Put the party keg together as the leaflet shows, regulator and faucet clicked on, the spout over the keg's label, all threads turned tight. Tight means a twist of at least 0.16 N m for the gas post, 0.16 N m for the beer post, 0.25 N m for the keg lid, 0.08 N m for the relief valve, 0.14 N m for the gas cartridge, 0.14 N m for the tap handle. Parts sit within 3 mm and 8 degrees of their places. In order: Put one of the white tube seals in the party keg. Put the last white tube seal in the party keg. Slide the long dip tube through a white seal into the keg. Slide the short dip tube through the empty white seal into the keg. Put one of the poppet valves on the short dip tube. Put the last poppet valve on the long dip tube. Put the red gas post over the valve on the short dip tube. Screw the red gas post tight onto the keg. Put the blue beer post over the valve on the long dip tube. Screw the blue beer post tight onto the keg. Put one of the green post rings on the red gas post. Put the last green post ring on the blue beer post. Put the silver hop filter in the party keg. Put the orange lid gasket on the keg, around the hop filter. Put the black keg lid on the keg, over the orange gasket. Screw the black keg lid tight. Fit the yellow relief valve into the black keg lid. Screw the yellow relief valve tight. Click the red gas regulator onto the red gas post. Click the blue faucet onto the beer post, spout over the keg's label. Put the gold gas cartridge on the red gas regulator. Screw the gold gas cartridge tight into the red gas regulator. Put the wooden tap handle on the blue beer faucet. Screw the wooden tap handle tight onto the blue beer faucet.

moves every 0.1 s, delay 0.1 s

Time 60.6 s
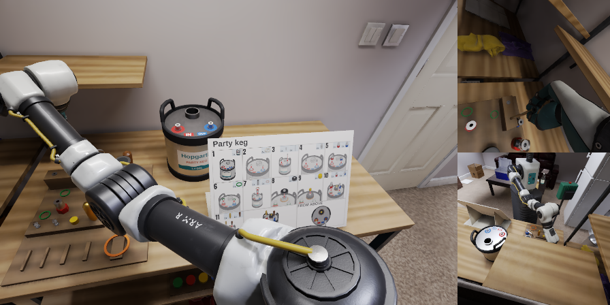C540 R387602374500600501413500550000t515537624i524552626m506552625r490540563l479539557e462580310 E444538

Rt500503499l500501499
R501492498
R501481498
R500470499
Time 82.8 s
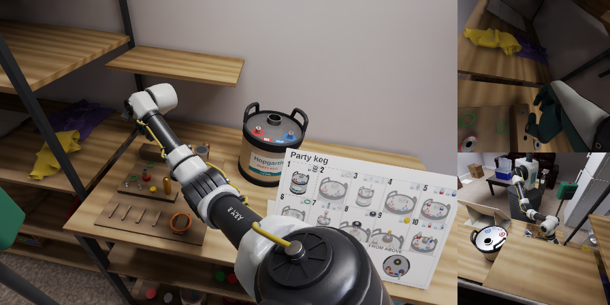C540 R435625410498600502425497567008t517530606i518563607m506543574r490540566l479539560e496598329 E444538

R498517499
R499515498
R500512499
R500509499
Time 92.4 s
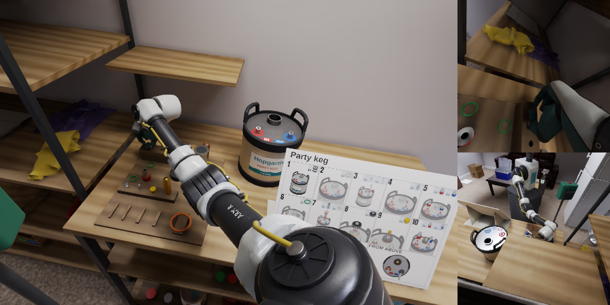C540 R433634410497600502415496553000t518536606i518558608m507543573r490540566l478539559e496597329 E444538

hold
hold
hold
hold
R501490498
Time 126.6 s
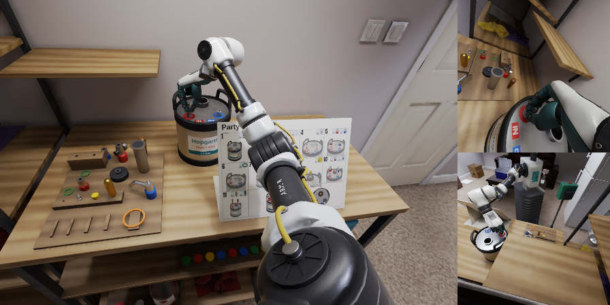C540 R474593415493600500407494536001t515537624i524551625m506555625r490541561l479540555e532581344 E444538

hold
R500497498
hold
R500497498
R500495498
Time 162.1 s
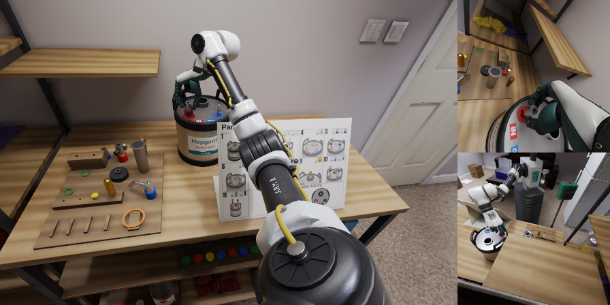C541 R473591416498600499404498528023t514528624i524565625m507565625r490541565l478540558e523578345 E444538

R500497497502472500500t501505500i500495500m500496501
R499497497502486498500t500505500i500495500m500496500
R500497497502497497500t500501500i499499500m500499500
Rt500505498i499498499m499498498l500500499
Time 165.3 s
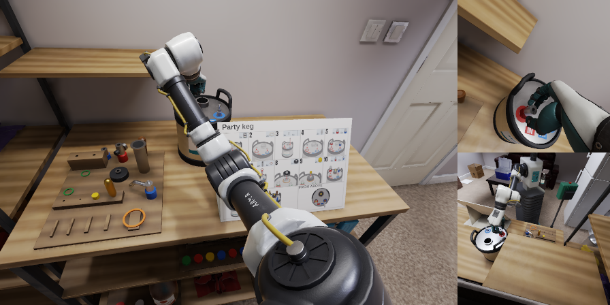C540 R473591415501600500488500599021t514528624i524565625m506565625r490542557l478541552e508591337 E444538

R500497498500440501500t501499500m500501500r500498506l501499505
R501497499500442501500r500498505
R501498499499445501500t500504500i499495500m500495500r500499505l501499505
R501497500499451502500
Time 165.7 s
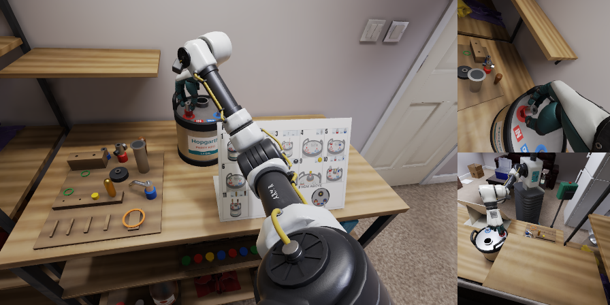C540 R473591415502600501421501562023t515528624i524565625m506566625r490540564l479540557e526585342 E444538

R500497500500456501500i500495500m500495500
R500498499500462501500t500503501i500499500m500500499
R500498498500484500500t500502499i500498499m500498499
R501498497500512500500t501507498i499496499m500497499r500500498l500500498
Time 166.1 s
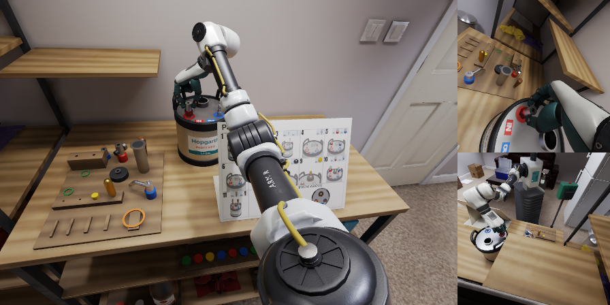C541 R473591416500600500401500512016t515531625i524562626m506562625r490540566l479539560e519575345 E444538

R501498497501532500500t501510496i499495498m500495498r500500497
R501498497501542500500t501510497l501500497
R500498497500549500500i499495499m500494498r500500497
R500498498500554500500r500500497l501501498
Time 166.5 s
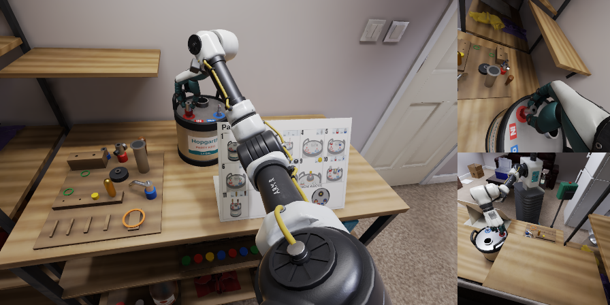C541 R473591415501600500414500550014t514533624i524561625m506561625r490540563l479539557e525581343 E444538

R499498498500557501500l500500498
R500498498500559500500t502508498r500500497l500500498
R500498498500560500500
R500498498500560500500i499495498r500501497l500501498
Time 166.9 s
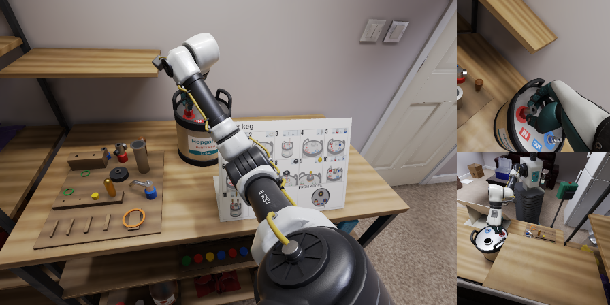C540 R473591415500600500471500596013t514532624i524561626m507561625r490540560l479540555e519590340 E444538

R500498498500562499500
R500498497499562499500
R499498497499557499500t502510498r499501498l500501498
R499498497500551499500
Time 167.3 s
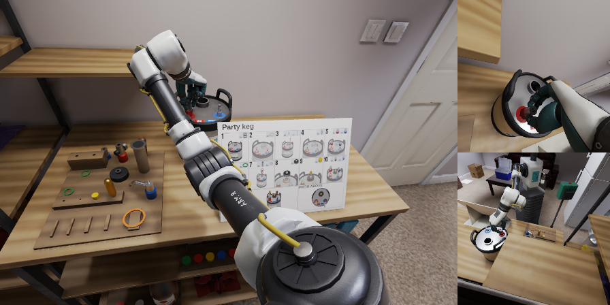C540 R473591416499600500549501587013t515532624i524560625m507560625r490541558l479541553e497588335 E444538

R500497497500534499500t501506499i500497500m500497499r500500499l500500499
R500498497500502499500t500501500i500499500m500499500r501500501l500499501
R500498498500473500500t500498500i500501500m500501500
R501498498500454500500t500496499i499503499m500503499r500500501
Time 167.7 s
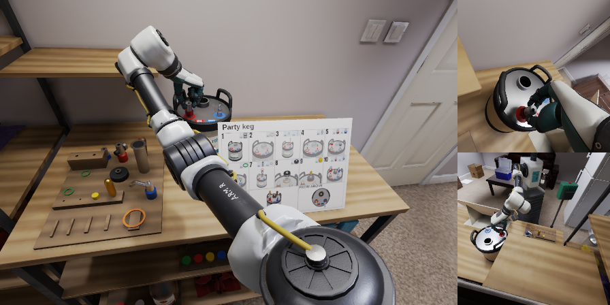C541 R473591415500600500571500570015t515532624i524561626m507561626r491541557l478541552e487579334 E444538

R501498498499446500500
R501498498500440500500t500498500
R500498499500439500500i500501500m500501500
R500498498500439500500i500502500m500502500r500500502l500500502
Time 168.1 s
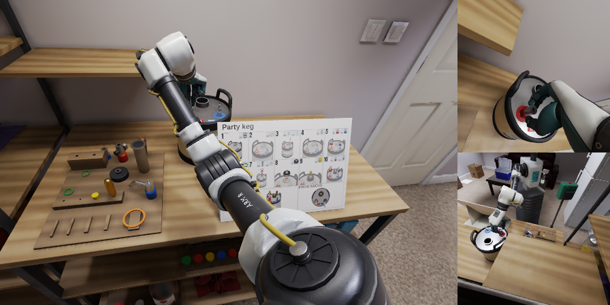C540 R473591415500600500508500600021t515528624i523564625m507564625r490541558l478540553e502590336 E444538

R500497498500439500500r500500503
R501497498500441501500r500500504
R501497499499443502500r500500502l501498503
R501498499499445501500t500505500i500496500m500496500r500499506l501499505
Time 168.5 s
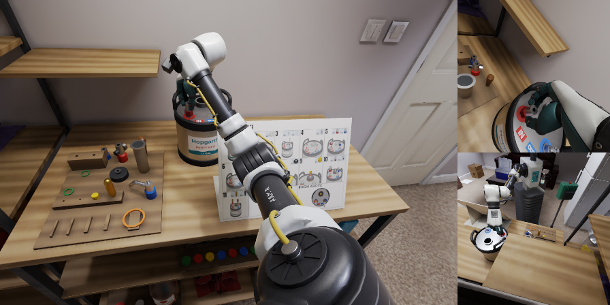C540 R473591415502600501434501575023t515528624i523566625m507566625r491541561l478540555e523588341 E444538

R500497500500451501500
R501497500500456501500t500505500m500496500
R501498499500462501500t500501500i500496500m499500500
R500498498500484501500t500503499i500499500m499499500r499500500
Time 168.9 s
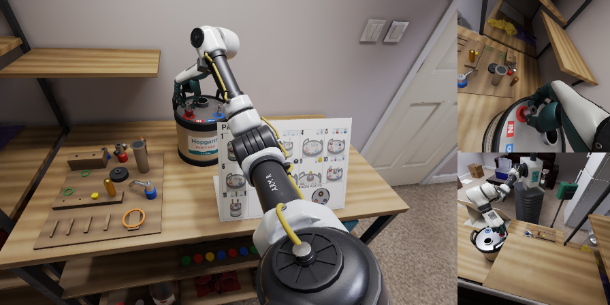C541 R473591416500600500402500522016t515531625i524563625m507562625r491540566l479539559e522578344 E444538

R500498497500512500500t501508498i499497499m500497499r499500497l500500498
R501498497500532500500t501510497
R501498497500542500500t500506498i500500499m500499499r500500497l501500497
R500498498500549500500t501505499i500498500m500498499r500500497
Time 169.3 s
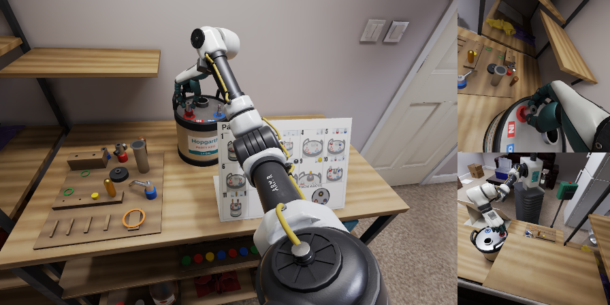C541 R473591415500600500407500536014t514533624i523562625m507562625r490540564l479539558e522578344 E444538

R499498498501554500500i500497499m499496498l501501498
R499498498501558500500t502506498i499496499r500500497l500500498
R499498498500560500500t502508498r500500497l500500498
R499498498500561500500t503508498m500496499l500500498
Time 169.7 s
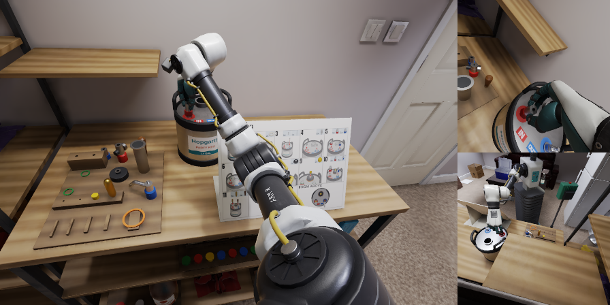C540 R473591415500600500453500588014t514533624i524562625m506562624r490540561l479540555e524588341 E444538

R499498498500561500500t503509498i499496499r500501497l500501498
R500498498500561500500l500501498
R500498498500561499500l500501498
R499498498499556499500
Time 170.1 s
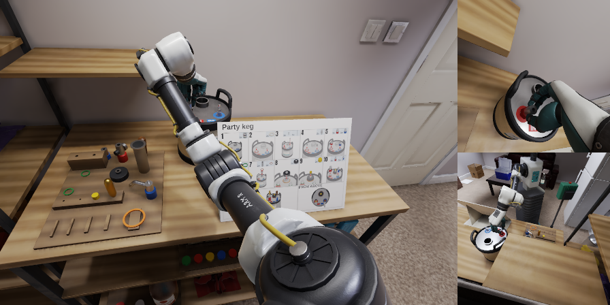C540 R473591416499600500531500595014t515533624i523562625m506561625r490541558l478541552e502590336 E444538

R499497498499550499500t502509497r500501499l500501499
R500497498500540499500
R500497498500524499500
Rr500501499
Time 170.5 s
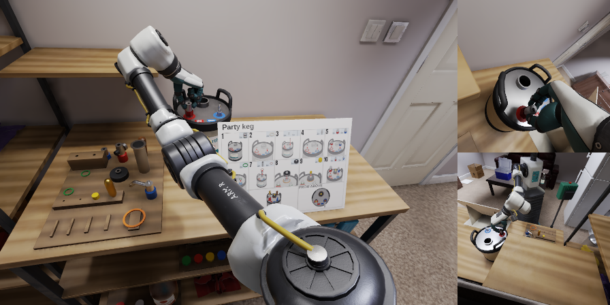C540 R473591415500600500580500560014t515533624i523562625m506561625r490541557l478542551e486578334 E444538

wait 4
R501497499
hold
hold
R501497499500485500500t501507498i500496499r500501500
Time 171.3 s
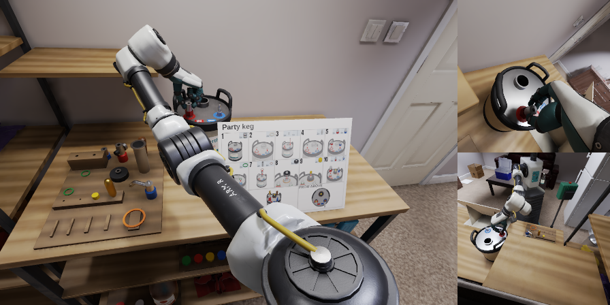C540 R473591416500600500582500557014t515533624i523562625m506561625r490542556l478542551e485575334 E444538

R501497499500470500500t501503499i500498499m500499499
R501497498501458500500t500499500i500501500m500501500r500499500
R501497498500450500500t500498500i500503500m500503500r500499500
R501498498500443500500t499498500i500503500m500503500
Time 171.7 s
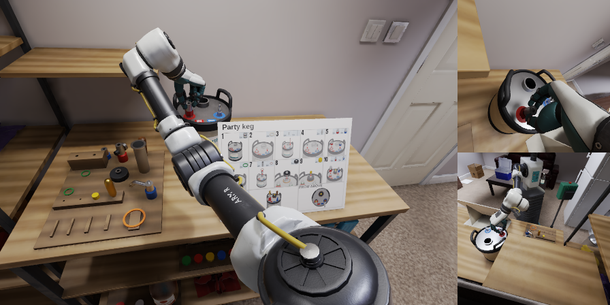C540 R473591416500600500554500584016t516531624i523563625m506562625r490542556l478542551e491583334 E444538

R501498498500439500500
R501498498500438500500
R501498498500438500500
R500498498500439501500m500501500r500500502l500499501
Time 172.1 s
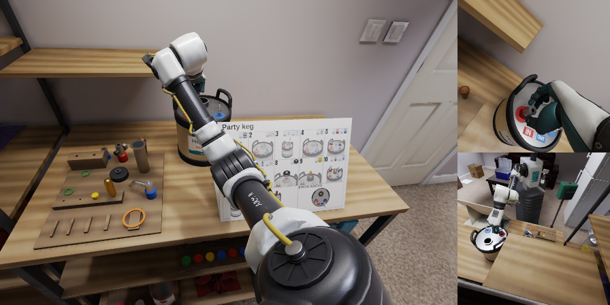C540 R473591416501600500478500598020t515529624i523565625m506564625r490542556l478542551e511591338 E444538

R500498498499441501500t500499500r500500504l501498503
R500498499499443501500r500499503l501498505
R500498499499448501500t500504500i500497500m500496500r500499508l501498507
R500498499500453501500
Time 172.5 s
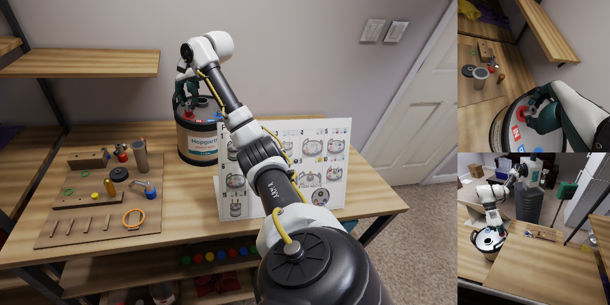C540 R473591416501600500417501555021t515529624i523565625m506565625r490541560l479540555e525584342 E444538

R501498499500458501500i500497500
R501498498500471501500t500499500i500496500m500497500
R500498498500498501500t500502499i500499500m500501500
R501498497501523500500t500507498i500498499m500499499r500500499l500501499
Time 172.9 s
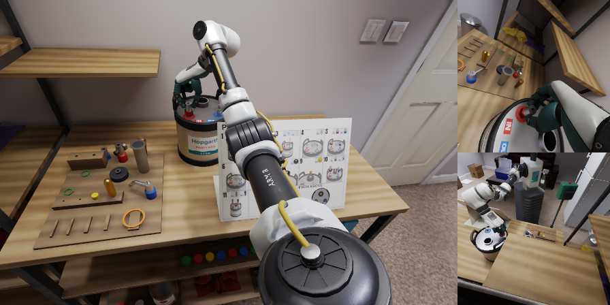C541 R473591416500600500401500511016t515530625i524562625m506561625r490541566l479539559e517573345 E444538

R501498497501538500500t501509498m500499499r500500497l501500497
R500498497500546500500t501506499i500499500m500499500
R499498498500551500500t502505499i499498499m500497499r500500497l501500497
R498498498500556500500t502506499i499496499r500500497l500500498
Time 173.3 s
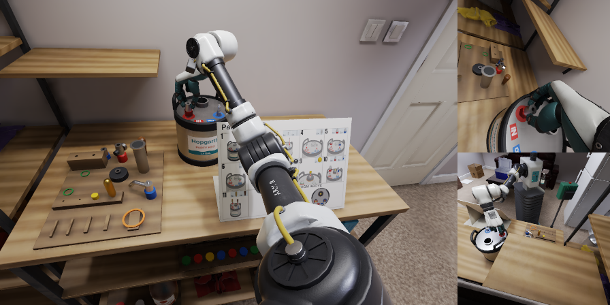C541 R473591416500600500418500558014t514533624i524563625m506562625r491541563l479539557e526582343 E444538

R498498498500559500500t502507498m500496499l500500498
R499498498500560501500t503509498r499500497l500500498
R499498498500561500500l500501498
R499498498500561500500r500501497l500501498
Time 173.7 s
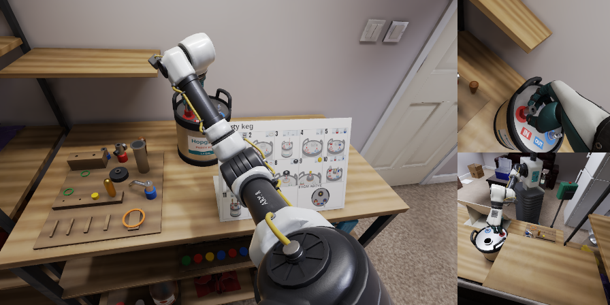C540 R473591416499600500481500598014t514532624i524562625m506560625r490540560l479539554e516591339 E444538

R499498498500562499500t503510497m500498499
R499498499500559499500r500501498l500501498
R499498499500553499500
R499498499500545499500t503508498
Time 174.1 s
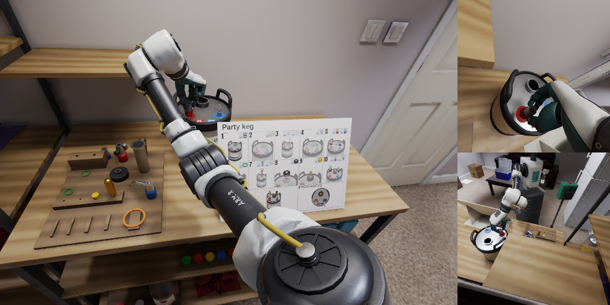C540 R473591416499600500556500583014t514532624i524561625m506561625r490541557l478540552e494586335 E444538

R500498499500519499500t502503500i500499500m500499500l500500501
R500498499499487499500t501499500i500501500m500501500r500500501l500499501
R500498499499462500500t501497500i500503500m500502500
R501498498499449500500t500497500i500504500m500503500
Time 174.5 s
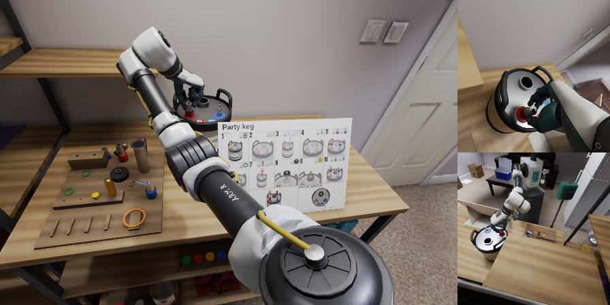C540 R473591416500600500567500574016t514531624i524562625m506562625r490541557l478540552e488580334 E444538

R501498498500441500500t500498500i500502500
R501498497501438500500
R501497497500438500500t500499500r500500501l501500501
R500497498500439500500r500500502l501500502
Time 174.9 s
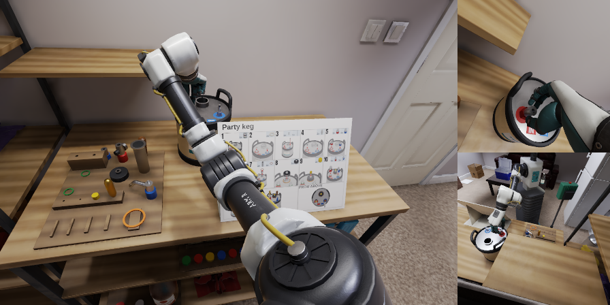C540 R473591416500600501498500600021t514529624i524565625m506564625r490541558l478540552e505591337 E444538

R500497499500439500500t501499500m500501500r500499504l501499502
R500498498499442501500i500501500r500499504l501498503
R501498498499444501500r500499505
R501498499499447501500t501506500i500497500m500496500r500500505l500500505
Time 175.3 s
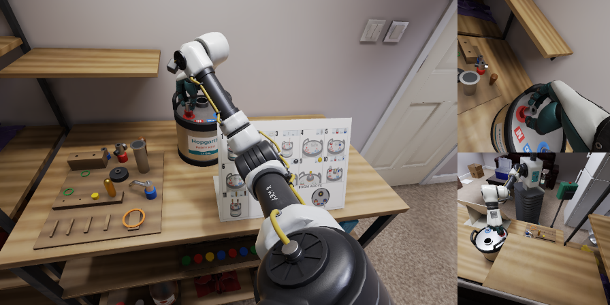C540 R473591415501600500428501569022t515528624i524565625m506565625r490540562l479538555e524587341 E444538

R501497500500453501500
R500497500500458501500t500505500m500496500
R500497498500471501500t500501500i500501500m500499500
R500498497500498501500t500504498i499499499m500499499r500500499l500501500
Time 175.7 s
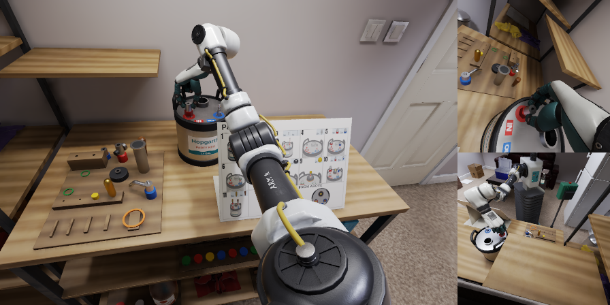C541 R473591416500600500401500516016t515531625i524563625m506561625r490540566l479539560e520576345 E444538

R501498497500524500500t500510497i499497499m500497499r500500497l501500498
R501498497500539500500t500511496i499496499m500497498
R500498497500546500500t501509498r500500497l501500497
R499498497501551500500m500496498r500500497
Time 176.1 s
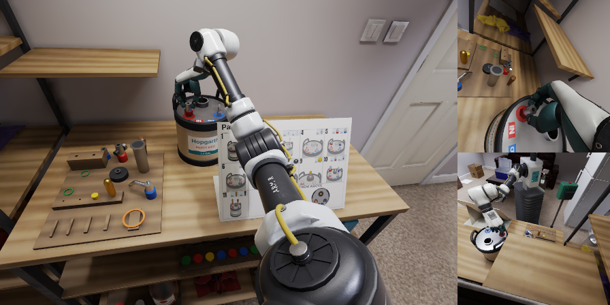C541 R473591416500600500410500544014t514533624i523563625m506561625r490540564l479539558e524580344 E444538

R499498498500555500500t503508498l501500497
R499498498500558500500r500500497l500500498
R499498499500560500500r500500497l500500498
R499498498500561500500l500500498
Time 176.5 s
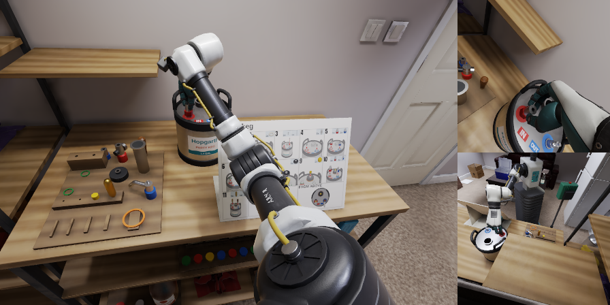C540 R473591416500600500462500592014t515533624i523562625m506561624r491540561l479539555e522589340 E444538

R499498499500561500500r500501497l500501498
R499498499500563499500
R499498499500559499500
R499498498500552499500t503510497m500498499r499501499l500501499
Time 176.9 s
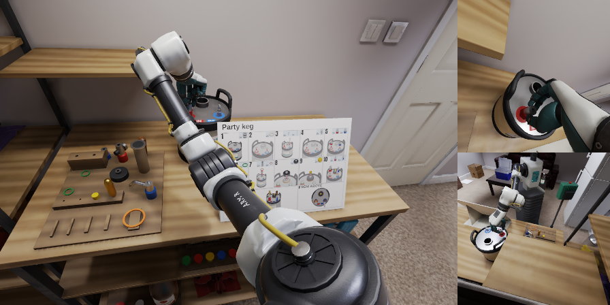C540 R473591416499600500541500591014t514532624i523561625m506560624r491541558l479540553e499589336 E444538

R499498499500545499500t503509498
R500497499500519499500t501503499i500499500m500499500
R500497498499487499500t500499500i500501500m500501500r501499500l500499501
R501498498499462500500t500497500i500503500m500502500
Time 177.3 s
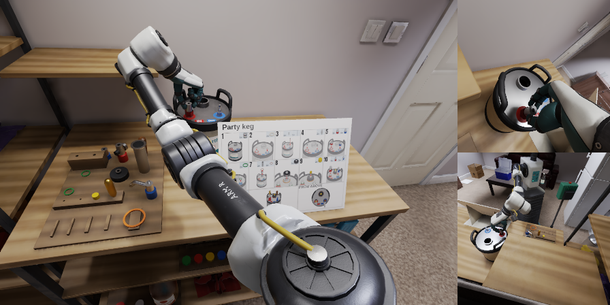C540 R473591416500600500572500570015t514531624i523562625m506562625r490541557l478541552e488580334 E444538

R501498498499449500500
R501498498500441500500
R501498498500438500500i500499500
R501497498500438500500t500499500i500499500m500501500r500500501
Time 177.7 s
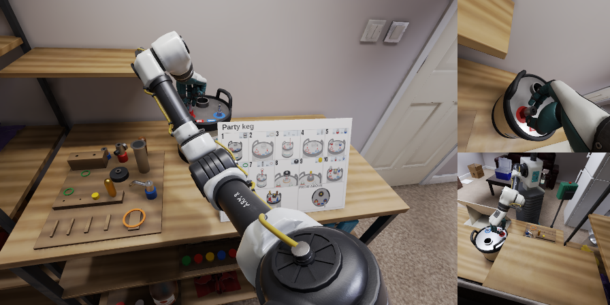C540 R473591416500600500518500598020t514529624i523564625m506563625r491541557l478540553e500589335 E444538

R500497498500439500500
R500497498500439501500r500499502l501500502
R500498498499442501500t501499500i500501500m500501500r499499502l500500503
R501498499499444501500i500502500r499501504
